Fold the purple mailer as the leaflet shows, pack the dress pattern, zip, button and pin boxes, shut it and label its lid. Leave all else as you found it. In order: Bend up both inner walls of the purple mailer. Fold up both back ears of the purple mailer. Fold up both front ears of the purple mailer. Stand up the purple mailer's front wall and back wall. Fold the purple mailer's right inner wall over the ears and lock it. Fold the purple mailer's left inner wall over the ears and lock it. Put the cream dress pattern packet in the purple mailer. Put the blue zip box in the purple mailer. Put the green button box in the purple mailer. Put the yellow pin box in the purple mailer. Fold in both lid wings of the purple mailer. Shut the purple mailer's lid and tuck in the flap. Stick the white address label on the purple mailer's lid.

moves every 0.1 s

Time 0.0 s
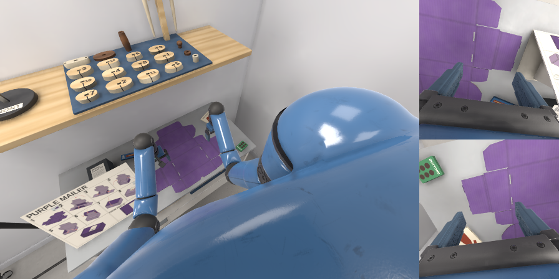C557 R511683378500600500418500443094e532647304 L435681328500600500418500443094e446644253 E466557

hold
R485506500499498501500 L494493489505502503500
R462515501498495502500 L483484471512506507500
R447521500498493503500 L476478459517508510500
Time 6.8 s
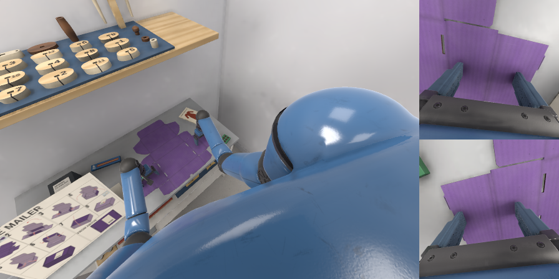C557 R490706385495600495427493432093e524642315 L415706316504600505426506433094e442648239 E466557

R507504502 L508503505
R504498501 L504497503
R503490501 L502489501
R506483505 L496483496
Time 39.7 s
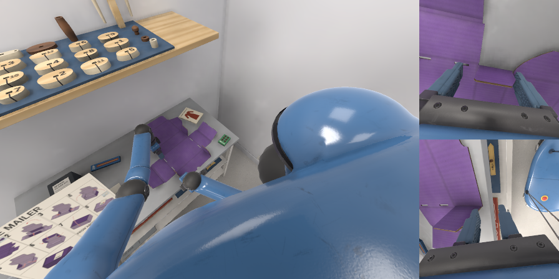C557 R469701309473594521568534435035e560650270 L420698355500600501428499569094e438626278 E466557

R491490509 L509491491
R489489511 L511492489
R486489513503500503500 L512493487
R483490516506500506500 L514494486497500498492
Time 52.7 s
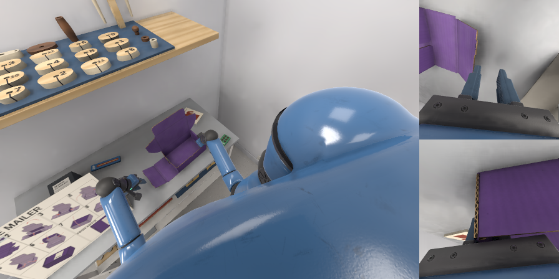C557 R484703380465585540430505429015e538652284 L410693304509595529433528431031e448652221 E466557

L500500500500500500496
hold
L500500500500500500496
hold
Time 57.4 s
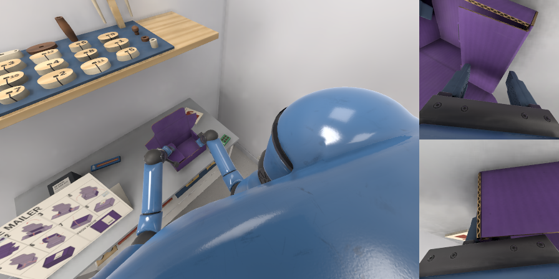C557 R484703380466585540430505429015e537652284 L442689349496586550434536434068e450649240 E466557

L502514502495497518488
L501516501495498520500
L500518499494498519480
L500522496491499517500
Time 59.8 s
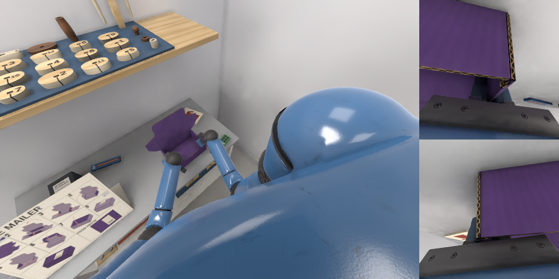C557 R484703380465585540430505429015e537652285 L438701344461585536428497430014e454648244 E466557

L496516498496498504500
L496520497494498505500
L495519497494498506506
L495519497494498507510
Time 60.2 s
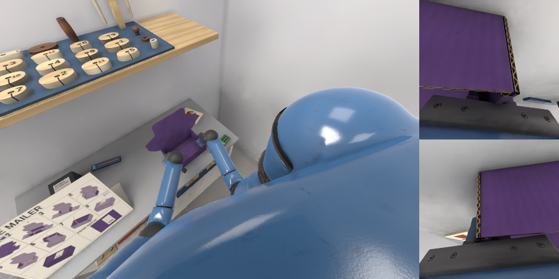C557 R484703381465585540430505429015e537652285 L438703344458585531429490431023e454647247 E466557

L495517498495498507500
L496516499497498506500
L496517500
hold
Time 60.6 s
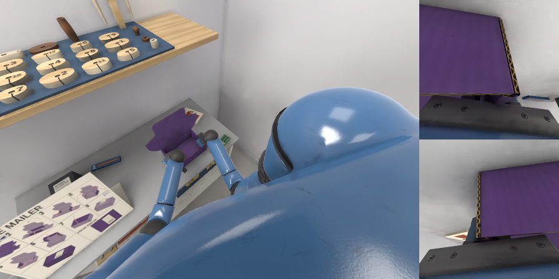C557 R484703381465585540430505429015e537652286 L437704344456586527429485432026e455646249 E466557

hold
L496516501501498504496
L497513501503498503500
L497508502505497501500
L498505502507497499500
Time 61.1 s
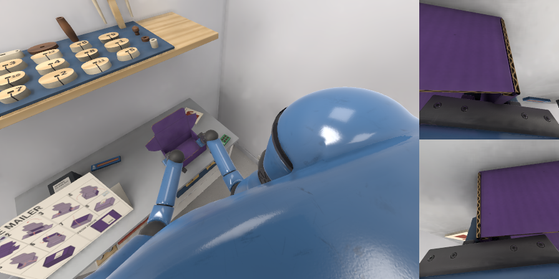C557 R484702380465585540430505429015e537652285 L438703343458586529429488431022e455646248 E466557

L499502503507498498496
L498502502504499499500
L498502501503499500496
hold
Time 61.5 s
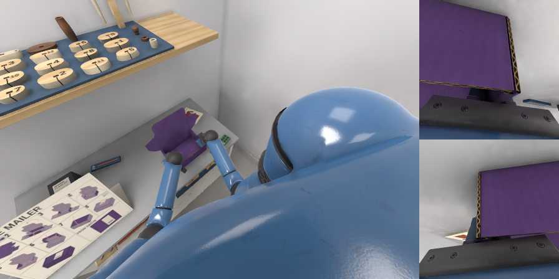C557 R484702380465585540430505429015e537652284 L438703344460585534429495429016e454647245 E466557

L498503500500499501496
L498503500500500501500
L498503500500500501496
hold
hold
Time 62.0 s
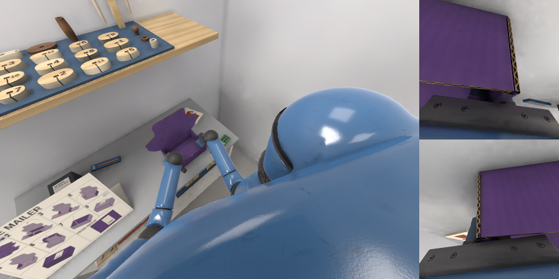C557 R484702380465585540430505429015e537652284 L438703344460585534429495430015e454647244 E466557

R494502496 L492503494
R487501490500500500500 L485502488
R480501483 L478502481
R476501477 L472502476
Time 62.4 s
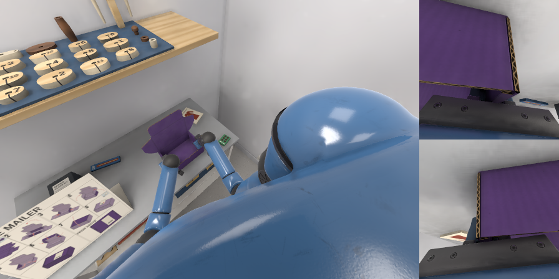C557 R479702375465585540430505429015e538652282 L433703338460585534429495430015e453649239 E466557

R474501474 L470502474
R473501474501500500500 L470502474
R474501475 L470502475500499501506
R475501476 L472502476
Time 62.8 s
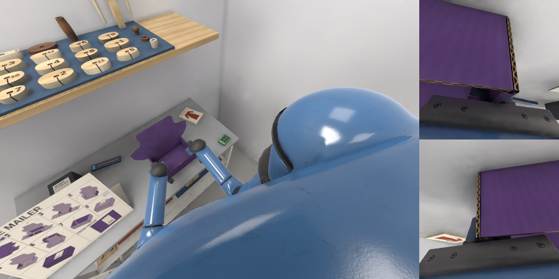C557 R467702364466585540429505430015e539652279 L421703328461585534429495430015e451651228 E466557

R480501480 L476502480
R486501486 L482502485500499501500
R492501492 L489502491
hold
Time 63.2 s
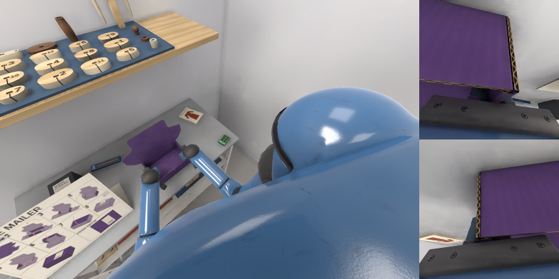C557 R461702358466585540429505430015e539652279 L414703321461585534428495430015e451652223 E466557

hold
hold
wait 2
R501497501500500500521 L498498500501499501521
R501493501 L498494500
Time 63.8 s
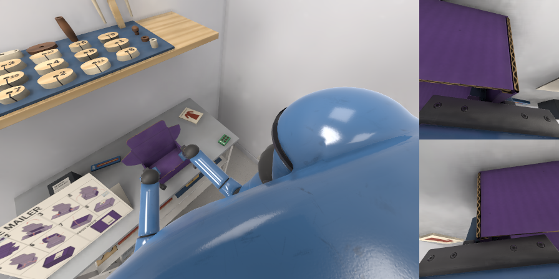C557 R461702357465585540429504430015e539652279 L414703321461585535428495431015e451652222 E466557

R501492501 L498492499
R501491499 L500491498500499501500
R505484494 L506484494
R509473489 L511473490
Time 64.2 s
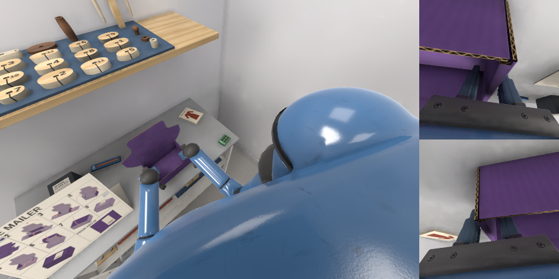C557 R462697356465585540429505430036e540652277 L415698320460585535429495430036e451652221 E466557

R511459487 L512459489
R509451490 L511450491
R499458499495500498500 L506453494
R489471508491500495500 L501461499499500500540
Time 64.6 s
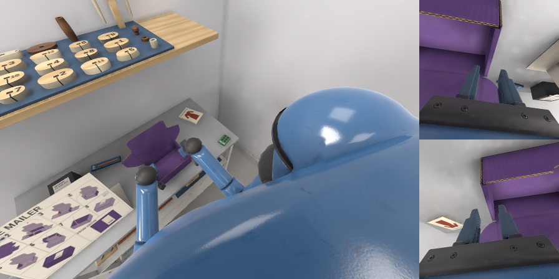C557 R464678353466586538429503429036e539652279 L419678316460585535429495430036e451652221 E466557

R487480511491500495500 L499471502499500500540
R490487508493500497500 L499480502500500500540
R496493504 L500490500500500500540
R500496500499500500500 L501496499500500500540
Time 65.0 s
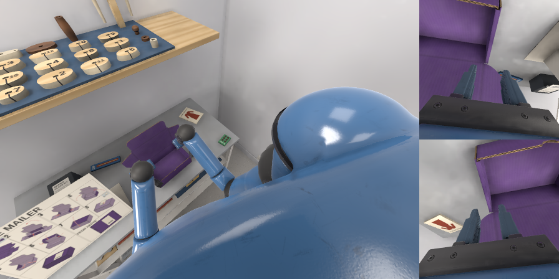C557 R461672355471591529429500429036e531651286 L420669316460585534429495430054e452652223 E466557

L501499499500500500532
hold
hold
hold
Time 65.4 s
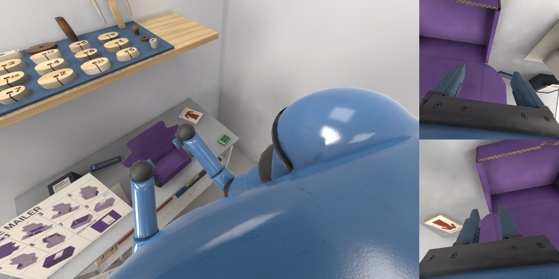C557 R461672356471591529429500429036e530651288 L419668316460585534429495430086e451652224 E466557

hold
hold
hold
hold
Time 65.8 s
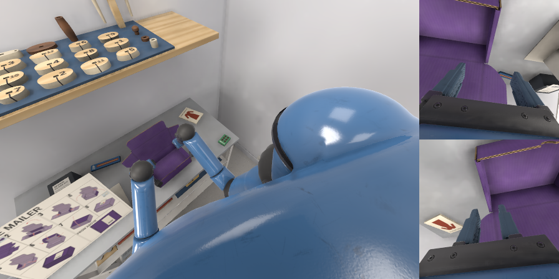C557 R461672356471591529429500429036e530651287 L419668316460585534429495430086e451652224 E466557

hold
B501497499
B503487495
B505473491
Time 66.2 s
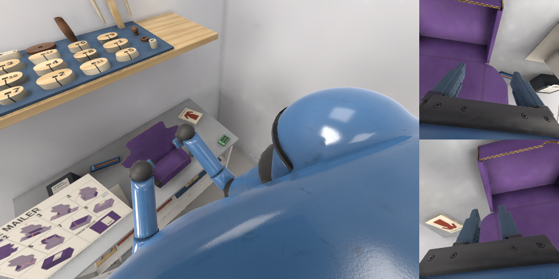C557 R461672356471591529429500429036e531651289 L420669317460585535429495430086e453652225 E466557

B507460487
B508451484
L505499504 B509446481
B509445481
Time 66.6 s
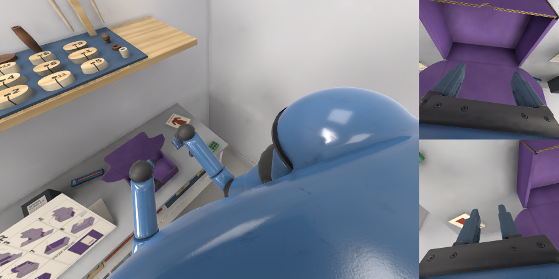C557 R461672356471591529429500429036e530651287 L419668316460585534429495430086e451652223 E466557

B509450483
B507459486
B505470490
B503483494
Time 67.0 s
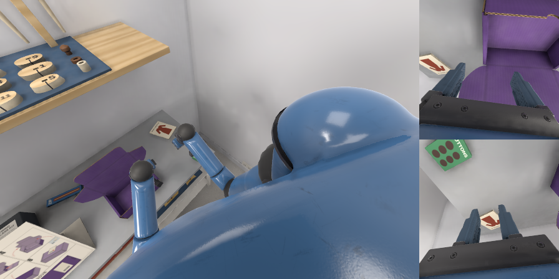C557 R460672355470591529429499429036e529651286 L419668316459585534429494430086e450652223 E466557

B502493497
R497499497 B503490496
B506477493
B511462488
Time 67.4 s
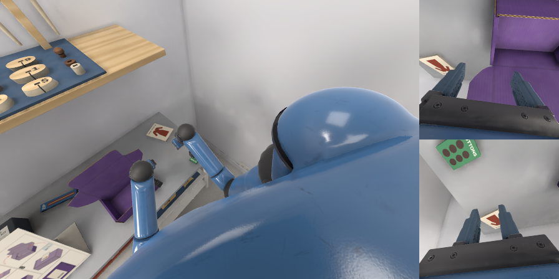C557 R462671357471591530429501429036e533651290 L420669317460585535429496430086e454652227 E466557

B514451484
B515444482
B515444483
B514449484
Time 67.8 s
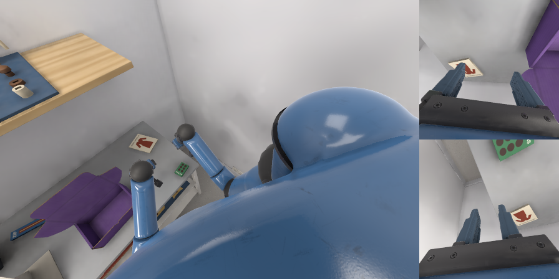C558 R460672355470591529429499429036e529651285 L419668315459585534429494430086e450651222 E466557

B512458486
B508469490
B505483494
hold
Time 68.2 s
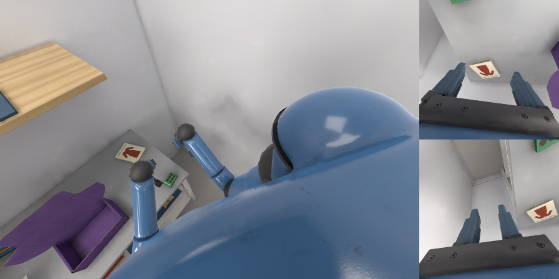C557 R460672355470591529429499429036e529651286 L419668316459585534429494430086e450652223 E466557

hold
hold
hold
hold
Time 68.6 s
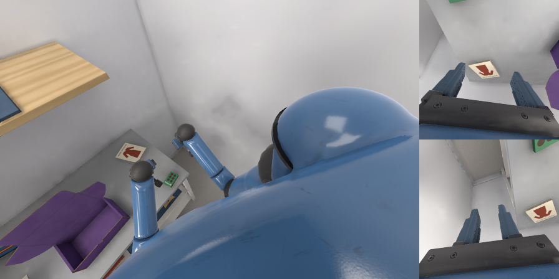C557 R461672356471591529429500429036e531651288 L420668317460585535429495430086e452652225 E466557

hold
hold
hold
hold
